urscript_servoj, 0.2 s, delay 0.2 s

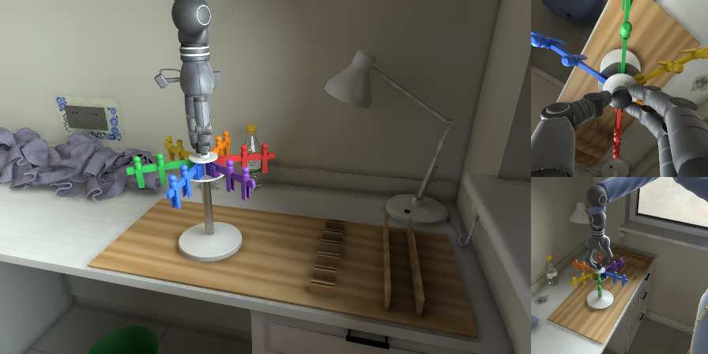R joints 101 47 -109 115 -77 2 126, 683 -269 282, 0 0 -100, 87 50 0, 21, tips 0 -22 177, 15 22 178, -15 21 178. Torso joints 849. Base. Camera -56 -614 558, 88 24 -41, 25 -97 -1
servoj([1.7624, 0.8286, -1.9051, 2.0028, -1.3449, 0.0339, 2.2067])
rq_move(220)
set_thumb([0.000, -0.022, 0.177])
set_index([0.015, 0.022, 0.178])
set_middle([-0.015, 0.021, 0.178])
set_torso([0.849])
set_base([0.000, 0.000, 0.0000])

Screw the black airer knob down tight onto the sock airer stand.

servoj([1.8153, 0.8125, -1.9844, 2.0061, -1.2900, 0.0532, 2.7071])
rq_move(244)
set_thumb([0.000, -0.010, 0.172])
set_index([0.015, 0.014, 0.175])
set_middle([-0.015, 0.013, 0.175])
set_base([0.000, 0.000, 0.0006])
